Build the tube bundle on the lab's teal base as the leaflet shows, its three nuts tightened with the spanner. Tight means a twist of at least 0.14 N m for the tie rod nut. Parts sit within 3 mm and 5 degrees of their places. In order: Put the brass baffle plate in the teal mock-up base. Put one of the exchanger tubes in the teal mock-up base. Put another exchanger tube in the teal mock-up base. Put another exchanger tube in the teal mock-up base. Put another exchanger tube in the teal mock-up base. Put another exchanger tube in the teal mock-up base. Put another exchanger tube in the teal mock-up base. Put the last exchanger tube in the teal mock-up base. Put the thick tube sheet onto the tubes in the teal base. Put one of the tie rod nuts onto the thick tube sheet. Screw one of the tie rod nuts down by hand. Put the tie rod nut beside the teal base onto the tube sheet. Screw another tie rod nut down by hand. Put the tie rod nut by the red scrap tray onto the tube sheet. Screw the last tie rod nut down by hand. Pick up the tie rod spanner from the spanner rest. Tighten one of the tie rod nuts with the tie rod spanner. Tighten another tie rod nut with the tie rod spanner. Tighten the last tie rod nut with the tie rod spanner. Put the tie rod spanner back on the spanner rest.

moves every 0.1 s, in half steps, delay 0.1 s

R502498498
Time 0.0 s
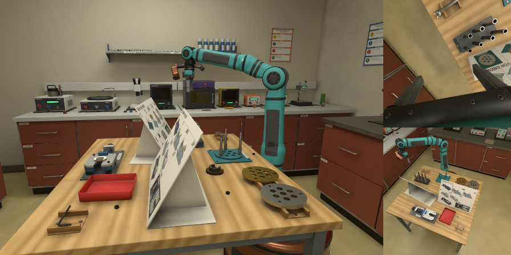C514 R497531629500600500484500401110

E490502
E464508
E430516
E400523
E385526
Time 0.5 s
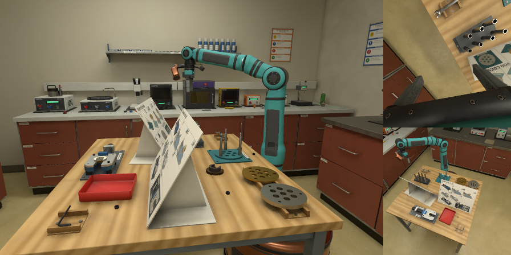C514 R497531629500600500484500401110

E391525
E416519
hold
hold
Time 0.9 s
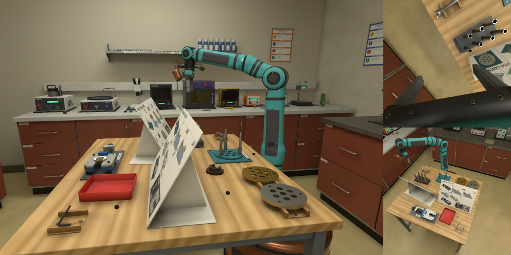C514 R497531629500600500484500401110

hold
hold
hold
hold
hold
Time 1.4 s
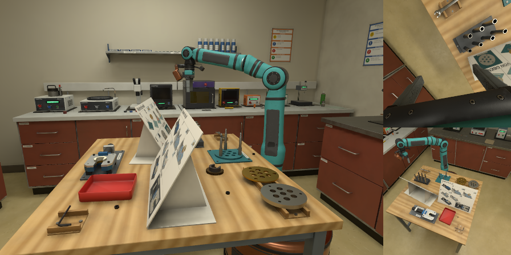C514 R497531629500600500484500401110

B498499500
B491496500
B480492500
B467487500
B457482501
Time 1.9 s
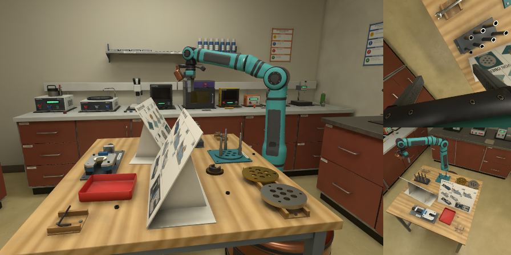C514 R501531630500600500484500401110

B449478501
B443476501
B438475501
B436474501
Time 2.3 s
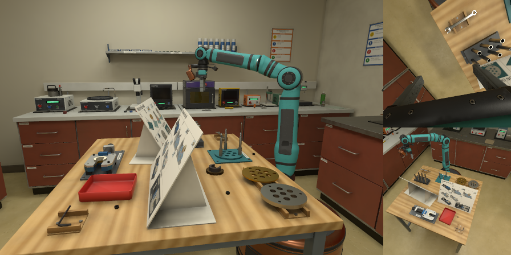C514 R525531635500600500484500401110

B437474500
B440475500
B446477501
B453480501
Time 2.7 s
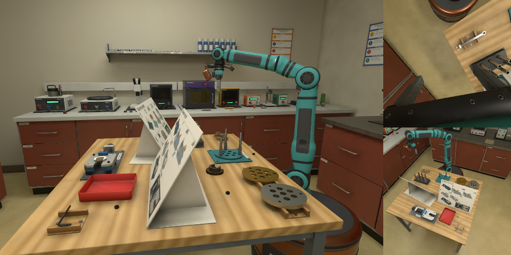C514 R549531641500600500484500401110

B463485500
B473489500
B485494500
hold
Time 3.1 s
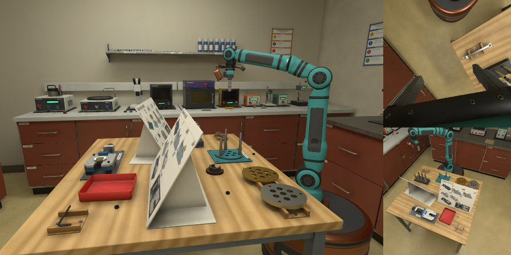C514 R566531645500600500484500401110

hold
hold
hold
hold
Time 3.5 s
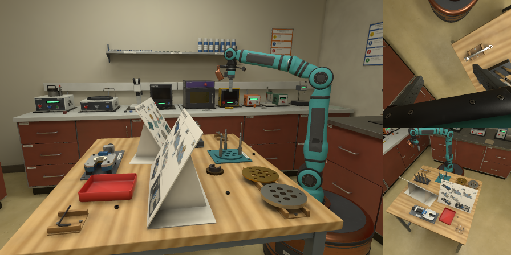C514 R567531645500600500484500401110

hold
hold
R504506463497500517496
R505516426493500533491
R508526385488500553500
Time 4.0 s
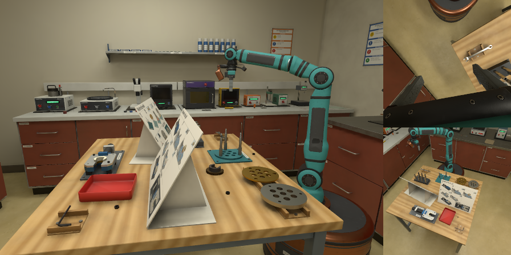C514 R567531643497600499484498401101

R509534363485502561496
R508538353482506566500
R510540347478508568495
R510538347474512569500
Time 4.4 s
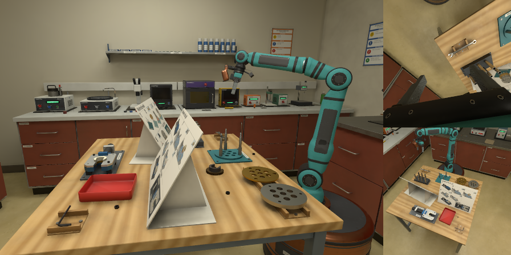C514 R568536626472596493485489402097

R514538346471512567495
R514536346467514563500
R516536346464514560495
R517536346461512556500
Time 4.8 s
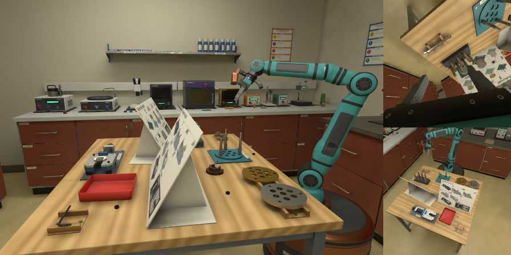C514 R569542603441579484487471405087

R520536348459512552495
R521536348455510546500
R522536349454508541495
R522536355453506533500
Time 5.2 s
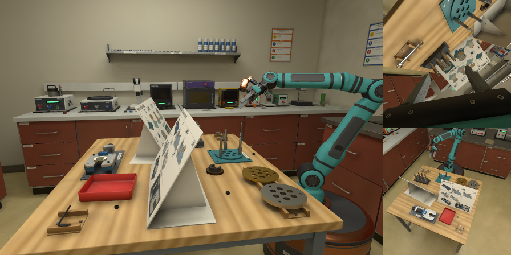C514 R571547580421556475492450414077

R523536360454504528496
R523536367455504518500
R522536373458502511500
R522536376460502507495
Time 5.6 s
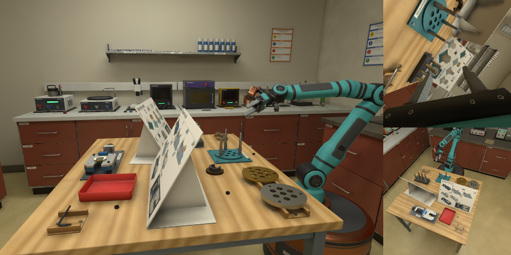C514 R574553559413536467499430428068

R521536378462500502500
R521536378462500500495
R520532394468500498500
R516524418476500498500
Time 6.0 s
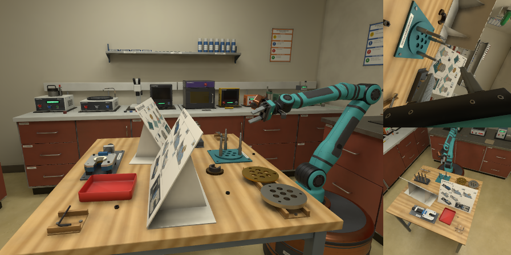C514 R576558541411526462500417444058

R512514440482500498500
R509508454486500498500
R509508460490500498500
R509508464490500498500
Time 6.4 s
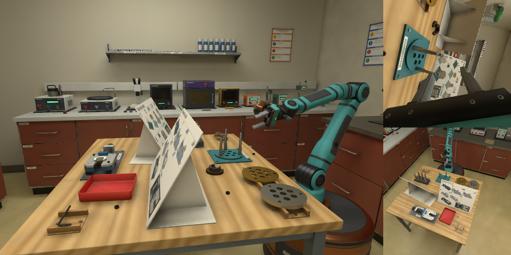C514 R578562529411522460499411455058

R509508464492500498500
R507508464490500498500
R507510462490500498495
R509516440484502497500
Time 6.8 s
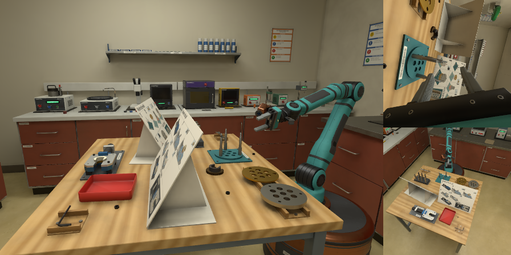C514 R579564524411521459498409459056

R515524413478502495496
R519532391472504494500
R520538377469506493500
R521542370470510490495
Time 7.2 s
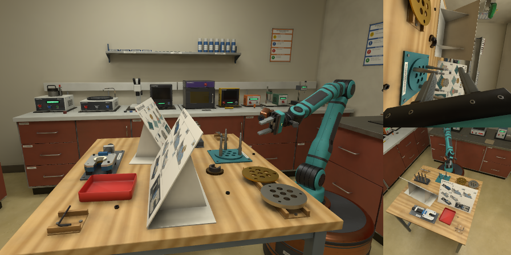C514 R581567512411518458495405470049

R522544365473514489500
R524546363475520487495
R524548362481526487500
R524548365484532487495
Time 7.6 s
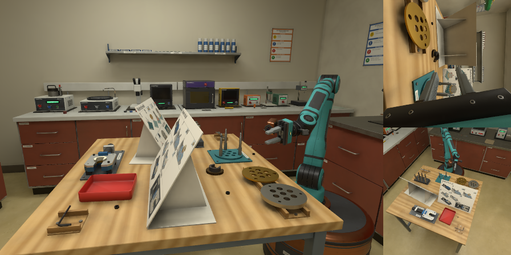C514 R584573495409517462488402483039

R523548370487540487500
R522552384490542490500
R518558402493532497500
R511566428497520503500
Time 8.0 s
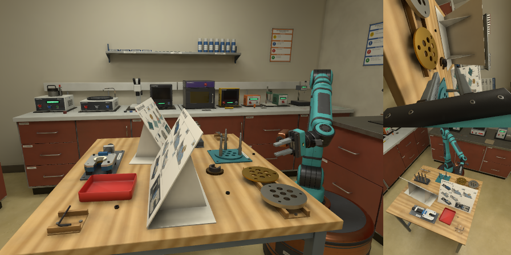C514 R587580475405521478479402494034

R505568456498510510500
R500560478498504512500
R500540490
hold
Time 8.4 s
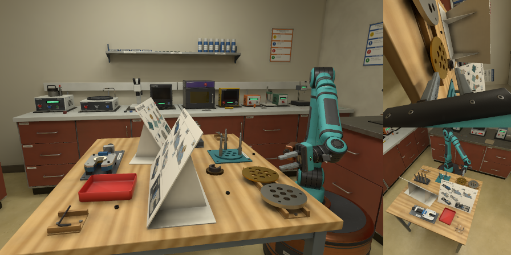C514 R588592465402518486483402498034

hold
hold
hold
hold
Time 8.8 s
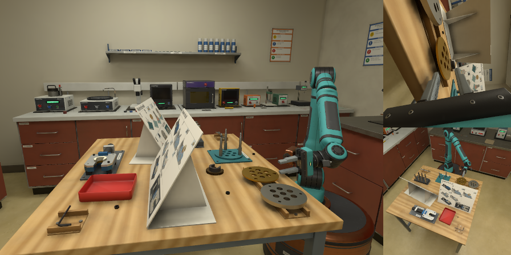C514 R587594465402516486484401498034

hold
R504496503
R503494505
hold
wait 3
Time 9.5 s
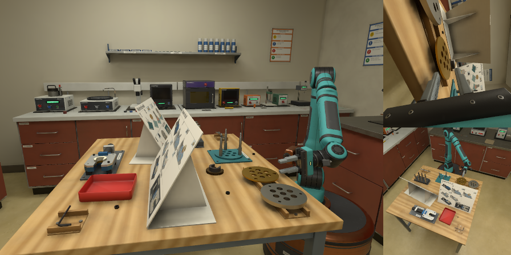C514 R588593465402516486484401498034

R490504501499500508500
R476510501498500514500
R460514498497500520500
R452510497497498522500
R454506497497500518500
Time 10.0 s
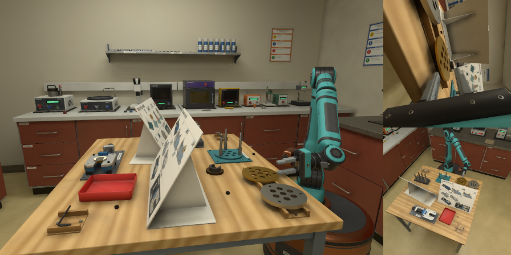C514 R584595465401510486490400499034

R460500498
R474498498499500506500
R486498500
hold
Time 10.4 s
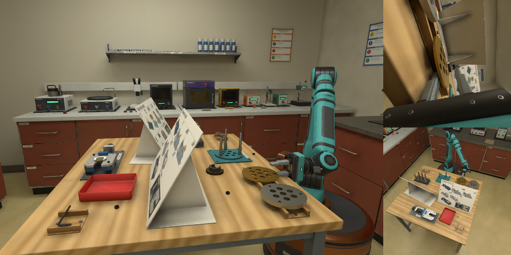C514 R577596464401504486496400500034

hold
hold
R502500500500500500466
R502498500
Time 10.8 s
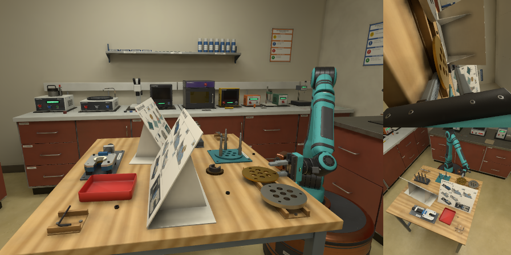C514 R577596464401503486497400500032

R502476500
R502448500
R503420503500500502500
R503398503
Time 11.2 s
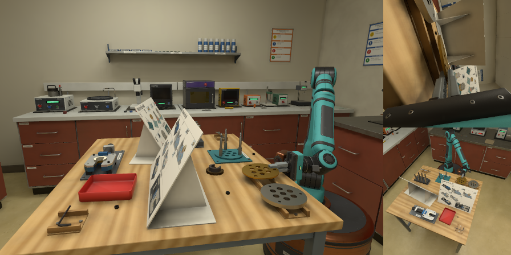C514 R577593464401504486496400499005

R503380503
R501364502499500504500
R501354504
R499350510
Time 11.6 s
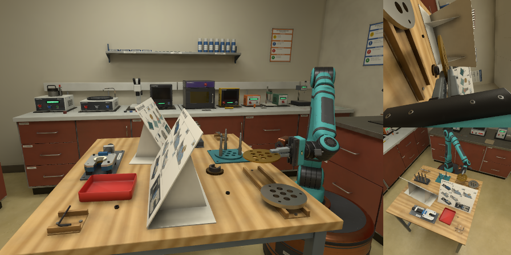C514 R577576464401504486496400499005

R492360533498504506500
R482374561498508506500
R473406596498516506500
R462438620498520506500
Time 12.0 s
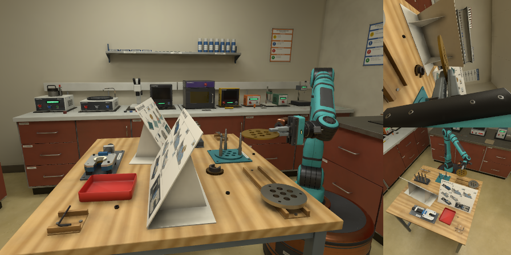C514 R574554471401503489497400499005

R457466638498524506500
R455482643499524506500
R456490646499526506500
R454494649499526504500
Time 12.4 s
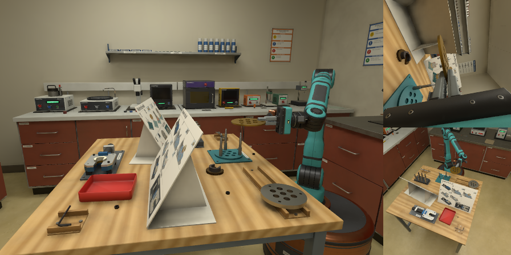C514 R568550489400502499498400500005

R454496649500526504500
R456500647500524504500
R460520635500522506500
R467546616500520504500
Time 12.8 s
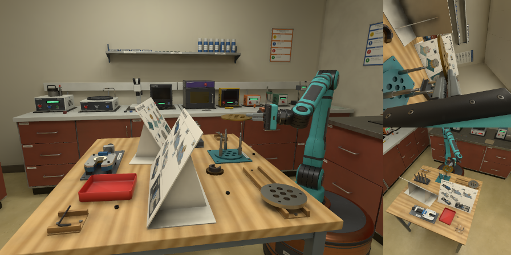C514 R561550511401501512499400500005

R477572580500514504500
R489588545
R496582520
R500568507
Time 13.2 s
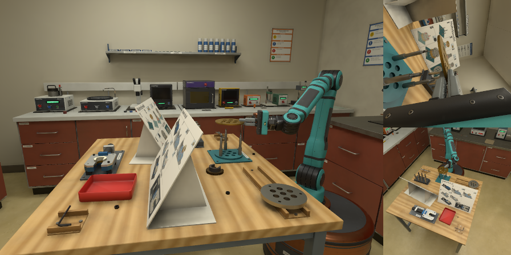C514 R557561523402500519500400500005

R502542502
R502522500
hold
hold
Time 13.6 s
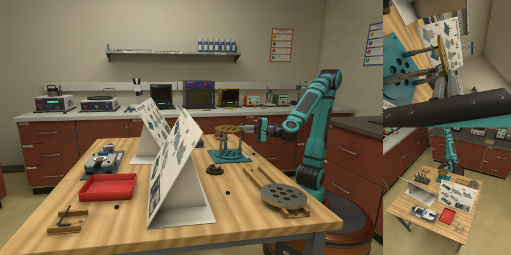C514 R557568524402500520500400500005

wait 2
R502502504
R504512504
R506522503
R506528504
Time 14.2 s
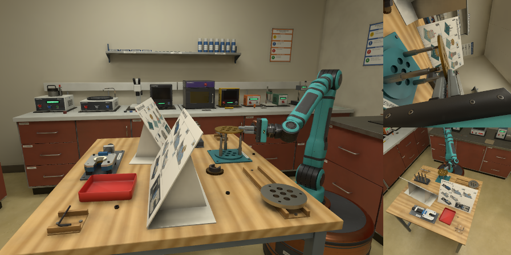C514 R557569524402500520500400500005

R505528503
R502528502
R502524502
R502518500
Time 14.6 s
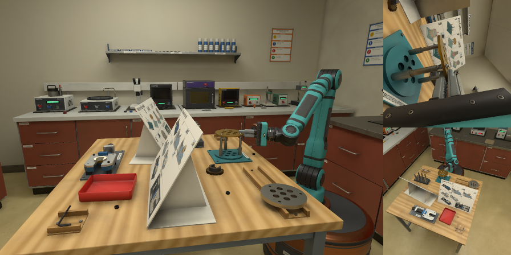C514 R558574525402500520500400500005

hold
hold
hold
hold
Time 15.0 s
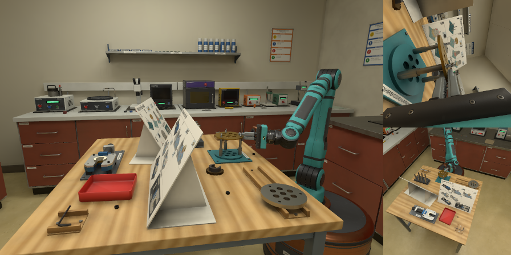C514 R558577524402500520500400500005

R502516500
R502534500
R502554502
R501558502501502502500
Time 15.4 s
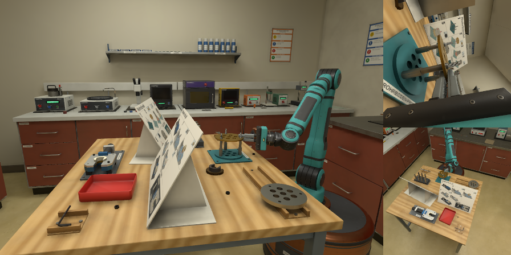C514 R558580524402500520500400500005

R502550502
R502540500500500500500
hold
R502510501
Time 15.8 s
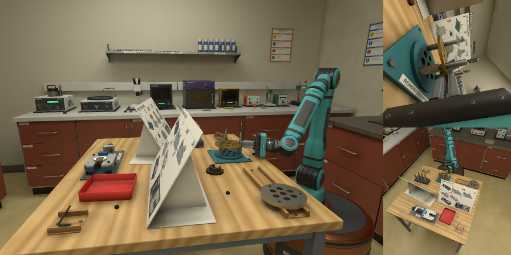C514 R558588524402501520499400500005

hold
hold
hold
R502496502500500500516
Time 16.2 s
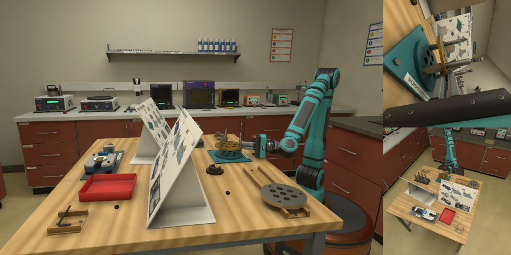C514 R558589524402501520499400500005

hold
hold
hold
R506498500
R526498495
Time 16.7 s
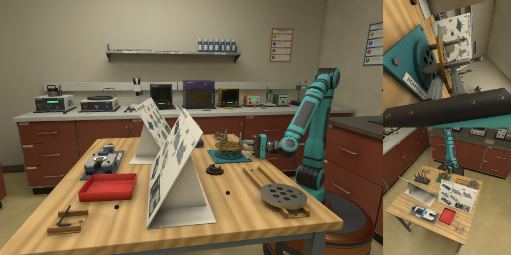C514 R558589525402501520499400500021

R548494492
R566480487
R570460486
R559424489
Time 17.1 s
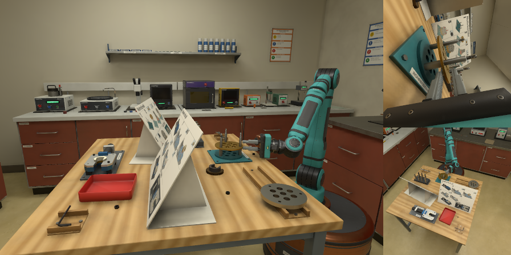C514 R566587523402501520499400500021

R541392495
R516372506
R493372515502498502500
R474398528512488508500
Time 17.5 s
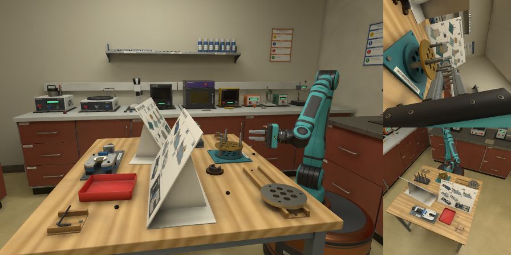C514 R569570523402501520499400500021

R460430533525476516504
R451460543538468515500
R442480549543466516500
R435492555548468510500
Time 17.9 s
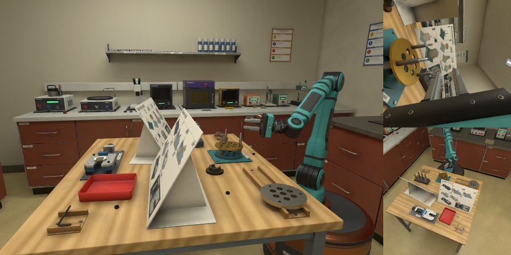C514 R562561528401492506507401486025

R430500561552472503500
R425504564557474496503
R423508570564476488500
R420510575568480482500
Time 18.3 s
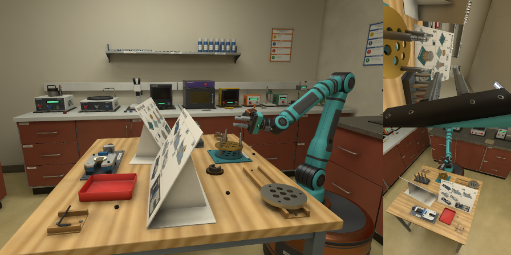C514 R551561537401492489512409460028

R420514578572486476500
R421516580574492472504
R422516582575496469500
R426512580574500469500
